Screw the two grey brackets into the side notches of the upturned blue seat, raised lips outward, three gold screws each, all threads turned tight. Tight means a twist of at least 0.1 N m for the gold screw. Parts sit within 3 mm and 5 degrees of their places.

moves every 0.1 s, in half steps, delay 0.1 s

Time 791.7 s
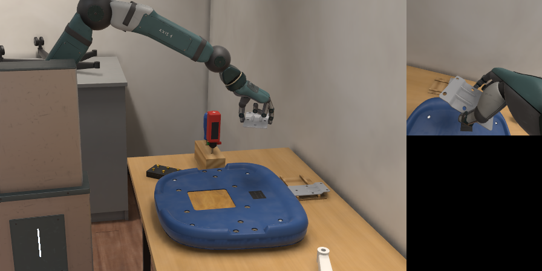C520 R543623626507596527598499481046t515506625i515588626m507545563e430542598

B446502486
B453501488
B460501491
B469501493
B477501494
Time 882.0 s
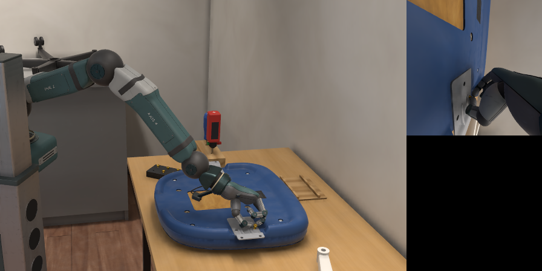C520 R537677566534568436590496544000t517534606i519555609m507543570e433578604

hold
hold
hold
hold
Ri500499500
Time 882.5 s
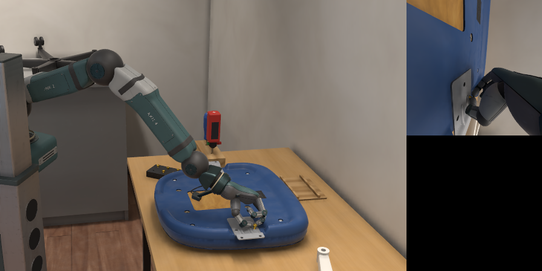C520 R537677566534568436590496544000t517534606i519555609m507543570e433578604

Rt500499500i500501500
Rt500496500i500503500
Rt500495502i499505500
Rt500496501
Rt500497500
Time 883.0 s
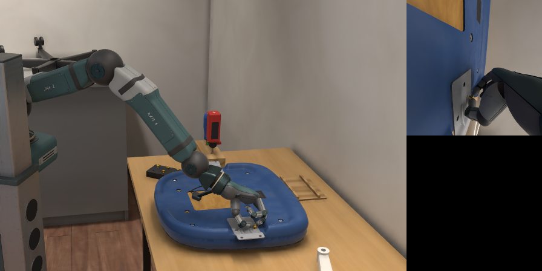C520 R537677566535568436590496544006t517531607i518560609m507543570e433578604

hold
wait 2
Rt501498500i500503499m500500501
R500498500t501499500m500500502
Rt501498500
R500492500m500500503
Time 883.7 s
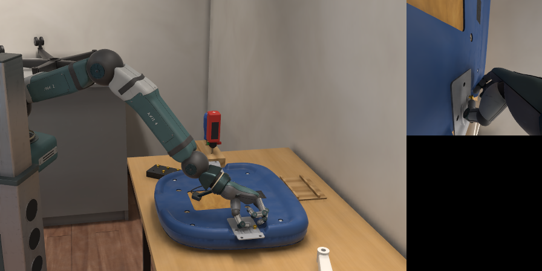C520 R537677566534568436590496544010t517528606i518563608m507543572e433578604

R500486500t500502501
R500474500
R500468500t500503500
R500476500
hold
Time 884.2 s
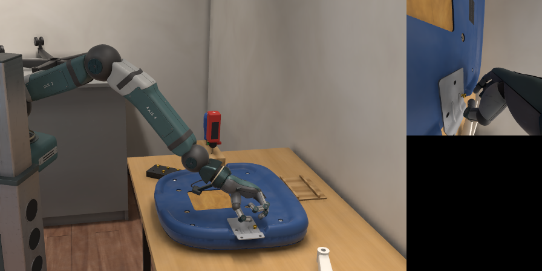C520 R537671566535568436590496544008t518530607i518564608m507543574e431575604

hold
R500500500
R498496506
R489480530506500500500
R479464560512500502500
R468468586516500502500
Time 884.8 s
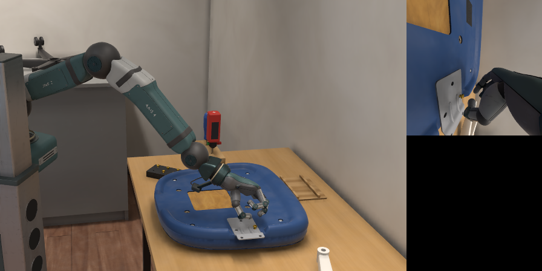C520 R536670568535569437590495544008t518530606i518564608m507543574e430573605

R463486599520498503500
R463498606522498504500
R462498608522498504500
R460498607521498505500
R460498607521498505500
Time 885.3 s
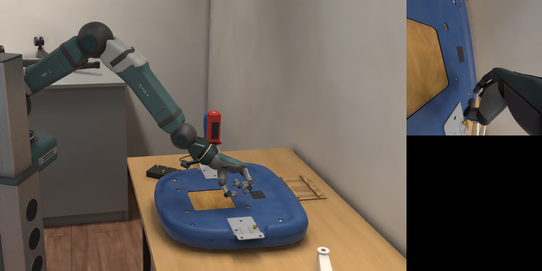C520 R527666593534579450589490543008t518530606i518564608m507543574e424561615

R460498607521498505500
R456498607521498507500
R452500606521498507500
R447500602520498509500
R444498599520500509500
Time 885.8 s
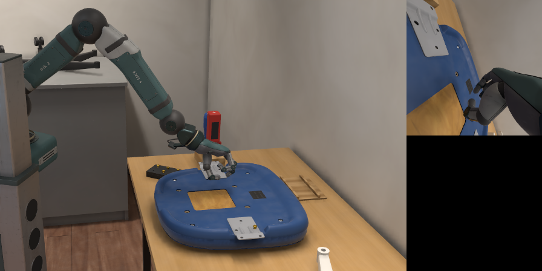C520 R514666623530590467589486542008t518530606i518564608m507543574e418552627

R440498598520500509500
R435500596519500511500
R432500593519500511500
R427498589519500511500
R423498585517500512500
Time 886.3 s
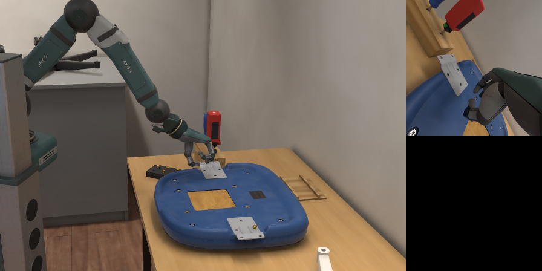C520 R498666647522596483591487540008t518530606i518564608m507543574e409546635

R422500585516500514500
R420500584516500514500
R420502584516500514500
R423510581516500514500
R436538567513500511500
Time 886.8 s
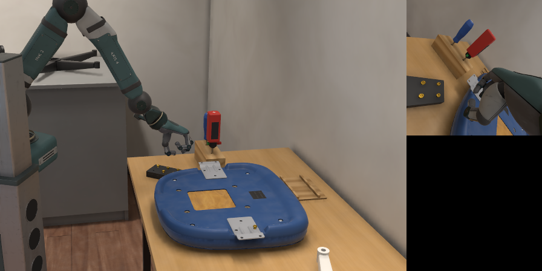C520 R477666668510599497592492538008t518530606i518564608m507543574e401541641

R456566548507498509500
R476574527
R491562514
R497536503
hold
